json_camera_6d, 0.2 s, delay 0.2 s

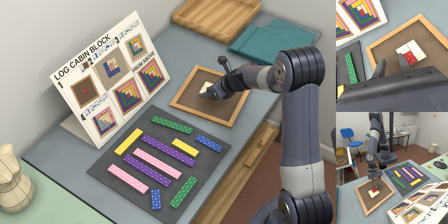R 140 -71 1427, -52 19 83, 65 -54 53, 37. Base. Camera 1083, -2 -66 -75
{"arm": {"position": [0.140, -0.071, 1.427], "rotation": [-0.548, -0.822, -0.156, 0.654, -0.537, 0.532], "gripper": 0.037}, "base": [0.000, 0.000, 0.000]}

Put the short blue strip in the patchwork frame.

{"arm": {"position": [0.102, -0.008, 1.364], "rotation": [-0.384, -0.921, -0.064, 0.816, -0.371, 0.444], "gripper": 0.037}, "base": [0.000, 0.000, 0.000]}
